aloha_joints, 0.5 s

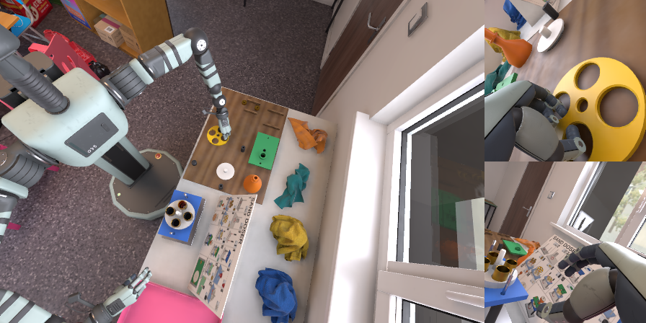R joints 106 54 38 71 -38 -62 -51, 533 -238 1006, -15 64 -75, 48 71 51, 50, tips 13 8 105, 20 71 105, 5 71 105, -8 34 55. L joints 134 73 -24 102 -18 -9 -101, 337 437 745, 0 0 -100, -86 51 0, 7, tips 15 -25 90, 15 -53 91, 5 -36 62, -8 -34 56. Torso joints 726. Base. Camera 677 -5 1829, -14 33 -93, 79 61 10
[2.335, 1.274, -0.422, 1.779, -0.322, -0.152, -1.766, 0.08, 0.015, -0.025, 0.090, 0.015, -0.053, 0.091, 0.005, -0.036, 0.062, -0.008, -0.034, 0.056, 1.856, 0.939, 0.659, 1.240, -0.660, -1.074, -0.898, 0.61, 0.013, 0.008, 0.105, 0.020, 0.071, 0.105, 0.005, 0.071, 0.105, -0.008, 0.034, 0.055, 0.726, 0.000, 0.000, 0.000]

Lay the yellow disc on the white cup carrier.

[2.340, 1.270, -0.431, 1.781, -0.323, -0.151, -1.763, 0.00, 0.015, -0.031, 0.088, 0.016, -0.045, 0.089, 0.005, -0.036, 0.059, -0.008, -0.034, 0.053, 1.857, 0.939, 0.658, 1.241, -0.660, -1.073, -0.898, 0.62, 0.013, 0.008, 0.105, 0.020, 0.071, 0.105, 0.005, 0.071, 0.105, -0.008, 0.034, 0.055, 0.725, 0.000, 0.000, 0.000]
